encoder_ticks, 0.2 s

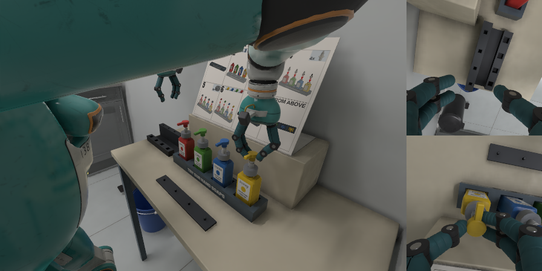R joints 104 60 -93 91 -76 77 114, 509 -202 180, 2 1 -100, -43 90 0, 15, tips 0 -16 145, 12 15 145, -12 16 146. L joints 91 76 -73 101 -79 89 -110, 463 289 218, 0 -1 -100, -91 -42 0, 50, tips 0 34 145, 12 -33 146, -12 -33 147. Torso joints 480. Base. Camera 205 -490 427, 43 78 -44, 87 -48 0
3230,2735,990,3089,1187,2919,3350,15,0,-16,145,12,15,145,-12,16,146,3086,2912,1220,3202,1144,3062,801,50,0,34,145,12,-33,146,-12,-33,147,480,0,0,2048

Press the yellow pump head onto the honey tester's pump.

3222,2737,990,3090,1184,2909,3348,0,0,8,133,12,-6,135,-12,-2,139,3088,2912,1221,3201,1144,3063,801,51,0,35,145,12,-33,146,-12,-34,147,479,0,0,2048
